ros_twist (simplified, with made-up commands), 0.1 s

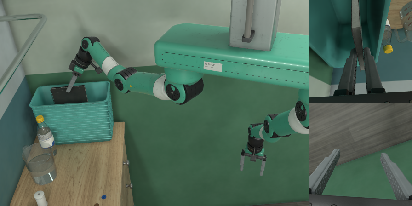R 336 -13 672, 0 0 -100, 0 100 0, 80. L 124 795 1095, -24 49 -84, -89 -46 -1, 13. Base. Camera -865 -127 1858, 74 37 -56, 41 -91 -6

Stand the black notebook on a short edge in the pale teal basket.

right_twist: {linear: {x: 0.000, y: 0.000, z: 0.000}, angular: {x: 0.00, y: 0.00, z: 0.00}}
right_gripper: {position: 0.080}
left_twist: {linear: {x: 0.004, y: -0.007, z: -0.170}, angular: {x: 0.00, y: 0.00, z: 0.00}}
left_gripper: {position: 0.000}
cmd_vel: {linear: {x: 0.000, y: 0.000}, angular: {z: 0.00}}
